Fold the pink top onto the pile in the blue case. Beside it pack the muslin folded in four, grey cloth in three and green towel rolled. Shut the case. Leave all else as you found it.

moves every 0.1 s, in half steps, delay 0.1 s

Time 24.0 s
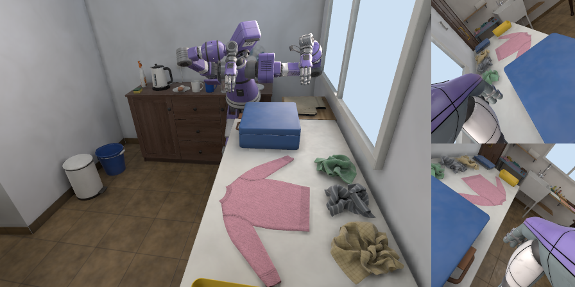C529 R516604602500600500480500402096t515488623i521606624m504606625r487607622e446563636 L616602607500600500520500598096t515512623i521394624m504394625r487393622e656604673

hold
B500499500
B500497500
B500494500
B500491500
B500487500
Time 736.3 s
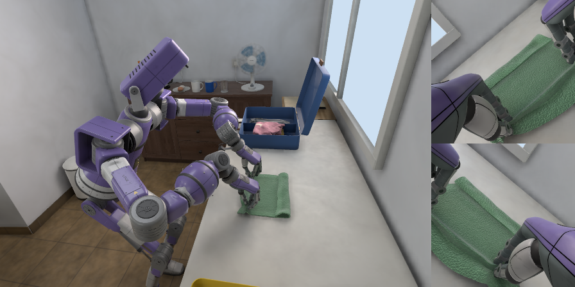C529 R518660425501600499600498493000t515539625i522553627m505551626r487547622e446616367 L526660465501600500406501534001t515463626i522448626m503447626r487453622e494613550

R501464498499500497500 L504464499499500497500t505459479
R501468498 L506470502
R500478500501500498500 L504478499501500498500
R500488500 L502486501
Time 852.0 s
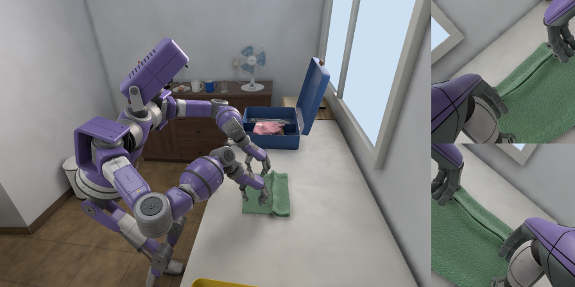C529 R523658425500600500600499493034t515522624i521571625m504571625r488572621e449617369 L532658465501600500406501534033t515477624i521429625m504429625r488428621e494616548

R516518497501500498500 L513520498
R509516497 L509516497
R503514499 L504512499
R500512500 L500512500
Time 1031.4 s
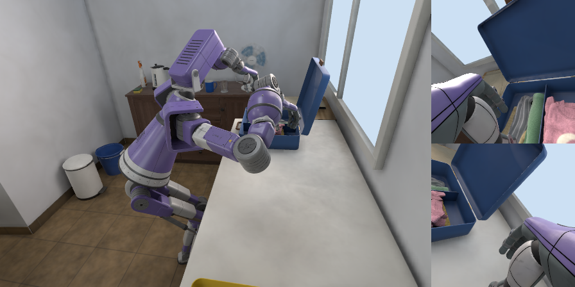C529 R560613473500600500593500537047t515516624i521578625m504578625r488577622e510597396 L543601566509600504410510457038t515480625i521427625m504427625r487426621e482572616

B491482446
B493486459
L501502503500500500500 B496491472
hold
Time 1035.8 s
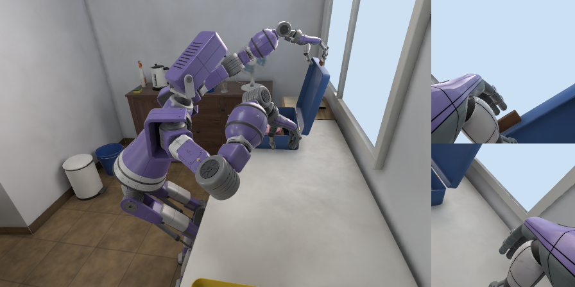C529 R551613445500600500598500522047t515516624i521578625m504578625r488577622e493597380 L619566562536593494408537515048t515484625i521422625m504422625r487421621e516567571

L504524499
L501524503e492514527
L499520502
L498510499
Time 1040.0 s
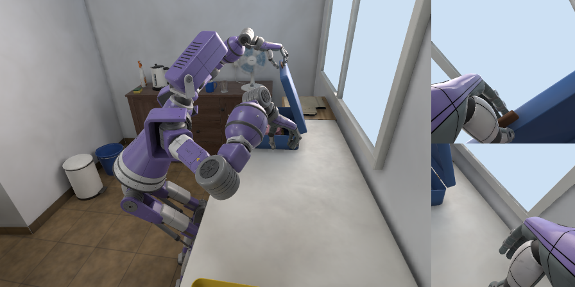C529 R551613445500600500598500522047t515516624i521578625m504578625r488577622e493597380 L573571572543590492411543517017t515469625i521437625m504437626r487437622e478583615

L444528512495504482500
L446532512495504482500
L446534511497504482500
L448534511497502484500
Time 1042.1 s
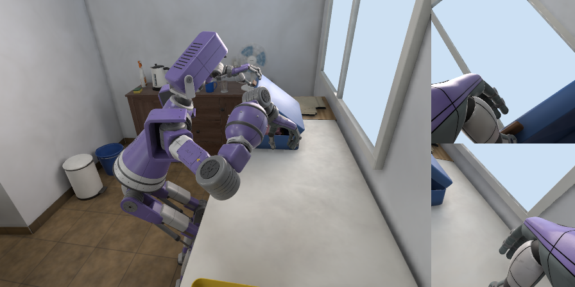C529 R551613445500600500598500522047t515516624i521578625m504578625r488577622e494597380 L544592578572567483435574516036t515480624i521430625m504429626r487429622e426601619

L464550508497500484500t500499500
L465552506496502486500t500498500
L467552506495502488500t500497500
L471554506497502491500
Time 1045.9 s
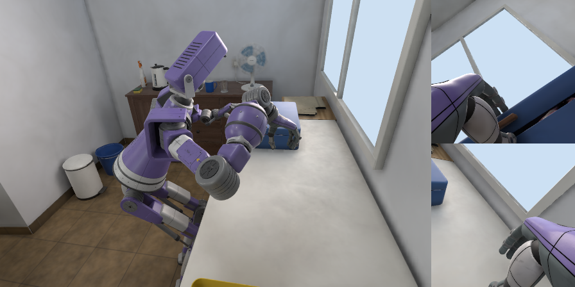C529 R551613445500600500598500522047t515516624i521578625m504578625r488577622e494597380 L525641582589539477462592511035t515477625i521427626m504427626r487428621e404626601

L504516501i500507499
L504516501i500507499m500507498
L502516501r500501500
L502516501m500507498
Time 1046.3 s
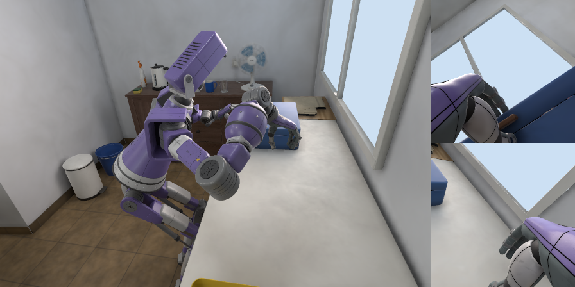C529 R551613445500600500598500522047t515516624i521578625m504578625r488577622e494597380 L525642582589539477462592511034t515477625i521428626m504428626r488429621e404627601

L504518501i499508498e506494508
Le506494508
Lm500508498
Li500509498m501509498r499501500
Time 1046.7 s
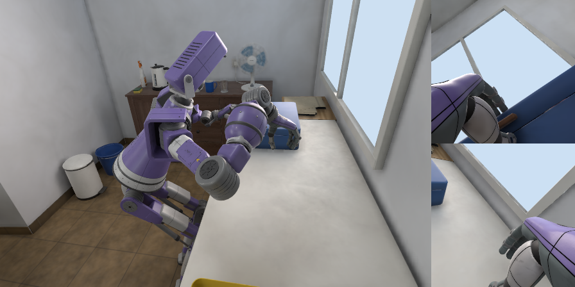C529 R551613445500600500598500522047t515516624i521578625m504578625r488577622e494597380 L525643582589539477463592511035t515477625i521427625m504427626r487428622e404626602

Li500510499
L504514501m501510498
L504510501i500511498r500502500
L504506501
L502502501m500510497
L502498501
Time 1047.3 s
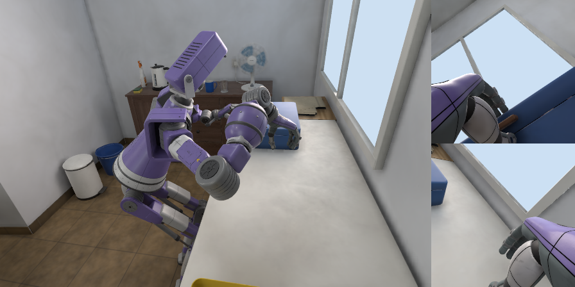C529 R551613445500600500598500522047t515516624i521578625m504578625r488577622e494597380 L525642582589539477462592511032t515477625i521430625m504430625r487430622e404625602

L502498501r500499500
L500498500m500506498
Li500505499m500504499
Li500503499m500502499
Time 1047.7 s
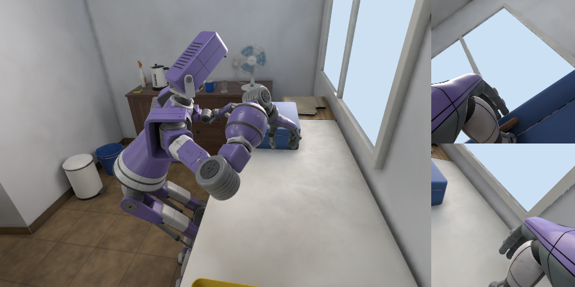C529 R551613445500600500598500522047t515516624i521578625m504578625r488577622e494597380 L526641582589540477461592511028t515477625i521434625m504434624r487429622e404625602

hold
Li500501500m500500499
Li500501500
L497500501i499500500m500499500
Lm500499501
L500498500i500499500m500499501
Lm500498501
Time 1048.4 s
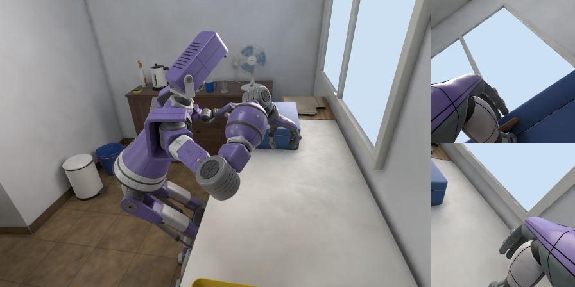C529 R551613445500600500598500522047t515516624i521578625m504578625r488577622e494597380 L525641582588541477461591511030t515477625i521432625m504431625r487429622e404625602

L502496501i501498501m500498501
L500496500
L500496500i500498500m500499500
hold
L500496500
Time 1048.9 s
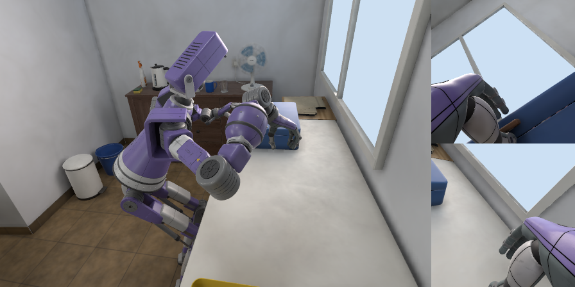C529 R551613445500600500598500522047t515516624i521578625m504578625r488577622e494597380 L526640582588541477461591511032t515477625i521430626m504430626r487429622e404624602

hold
hold
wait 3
L500498500
hold
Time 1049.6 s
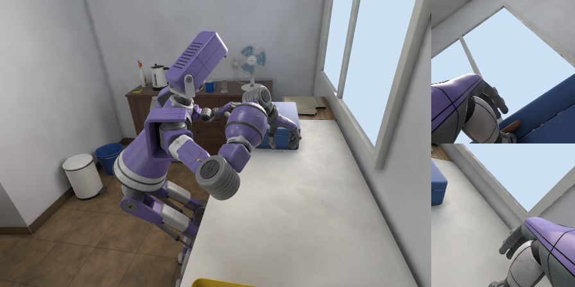C529 R551613445500600500598500522047t515516624i521578625m504578625r488577622e494597380 L526640582588541477461591511033t515477625i521429625m504429625r487429622e404624602

L500498500
L500498500
L500496500
Lt500498499
hold
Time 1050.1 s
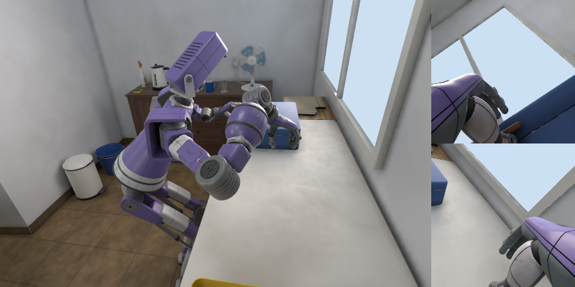C529 R551613445500600500598500522047t515516624i521578625m504578625r488577622e494597380 L526639582588541477461591511035t515479625i521429625m504429625r487429622e403624602

hold
Lt500496499
hold
L500500500t500496500
Lt500496500
hold
Lt500495499
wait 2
L489504501t499498500i500498500m500497500r500497500
L478506504t499504500i500492500m500492500r500492500
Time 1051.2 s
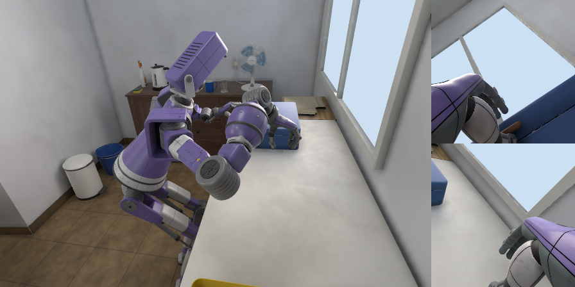C529 R551613445500600500598500522047t515516624i521578625m504578625r488577622e494597380 L526639582589541477461591511034t515478624i521429625m504429625r487429622e403624602

L462502513501500504500t500512500i500487500m500487500r500487500
L452496521501502511500t500519500i500484500m500484500r501485500
L456488522502500515500t500519500i500484500m500484500r500484500
L467480517503498518500t500512500i500490500m500490500
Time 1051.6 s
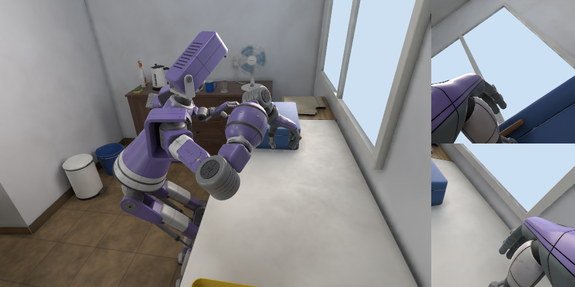C529 R551613445500600500598500522047t515516624i521578625m504578625r488577622e494597380 L519640585587544477458590511058t515488624i521416625m504416625r487416622e399616601

L478474516505498518500
L481468519505498518500r500499500
L485464521505498518500
L488462517505498518500
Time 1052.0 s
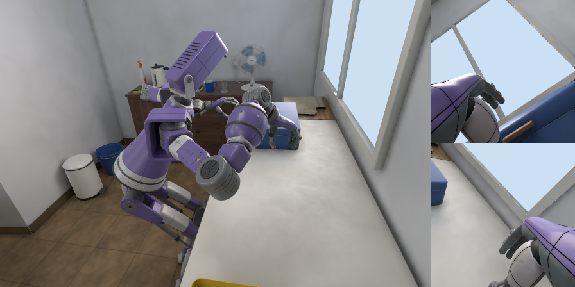C529 R551613445500600500598500522047t515516624i521578625m504578625r488577622e494597380 L512634589580557480445582513080t515501624i521406625m504406625r487405622e393598599

L493462517505498518500
L495464515505496516500
L498466514505496516500
L498468512503496518500
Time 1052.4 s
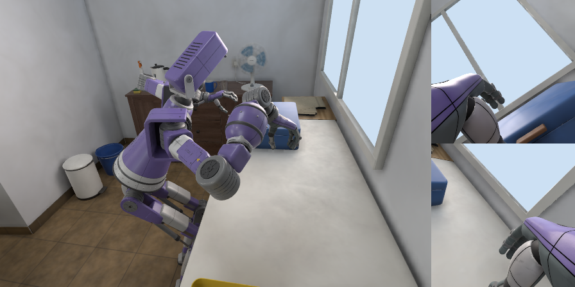C529 R551613445500600500598500522047t515516624i521578625m504578625r488577622e494597380 L511627593572568484434574515080t515501624i521406625m504406625r487405622e394583597

L498470512503496518500
L499470510503496518500
L500470513503496518500
L501472511503494518500
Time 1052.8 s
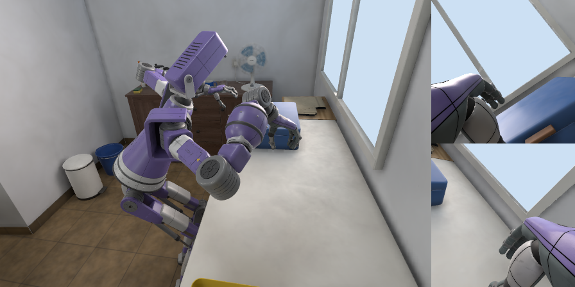C529 R551613445500600500598500522047t515516624i521578625m504578625r488577622e494597380 L510620595562577487424563515080t515501624i521406625m504406625r487405622e397567594

L501472511503496518500e520438477
L501472509503496518500e505468483
L501472509503496518500e492500491
L503470511503496518500e490510497
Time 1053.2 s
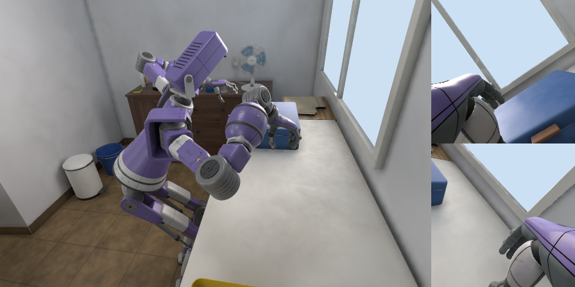C529 R551613445500600500598500522047t515516624i521578625m504578625r488577622e494597380 L510616597553584490417554514080t515501624i521406625m504406625r487405622e400558590

L503470511503494518500e499502497
L503474509503494518500e504492499
L504480508502496515500e508488500
L502486507501498511500e508490500
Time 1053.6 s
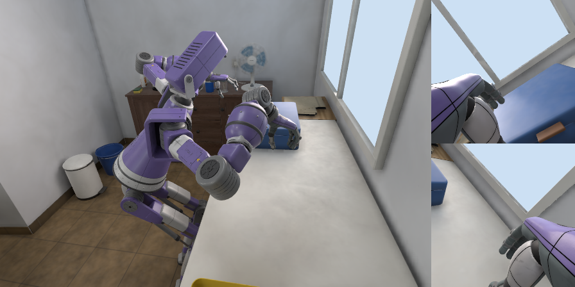C529 R551613445500600500598500522047t515516624i521578625m504578625r488577622e494597380 L510610599542591494410542512080t515501624i521406625m504406625r487405622e399559590

L501492504500498506500e504496499
L499496502501498503500
hold
hold
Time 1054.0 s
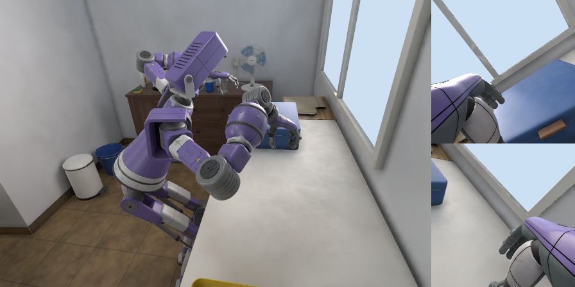C529 R551613445500600500598500522047t515516624i521578625m504578625r488577622e494597380 L510608600537593496408537511080t515501624i521406625m504406625r487405622e400557590

hold
hold
hold
hold
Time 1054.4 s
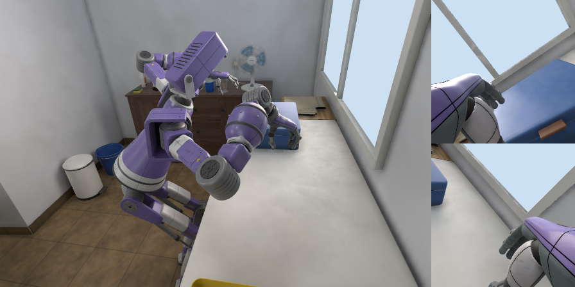C529 R551613445500600500598500522047t515516624i521578625m504578625r488577622e494597380 L510608600537593496408537511080t515501624i521406625m504406625r487405622e400557589

hold
hold
hold
hold
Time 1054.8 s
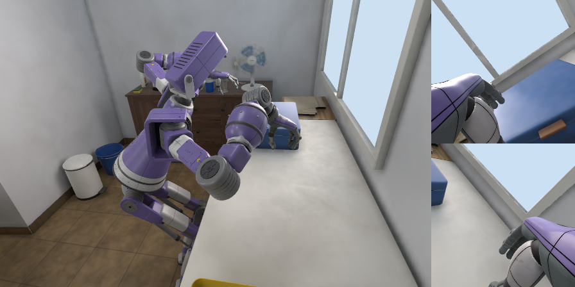C529 R551613445500600500598500522047t515516624i521578625m504578625r488577622e494597380 L510608600537593496408537511080t515501624i521406625m504406625r487405622e400557589

done
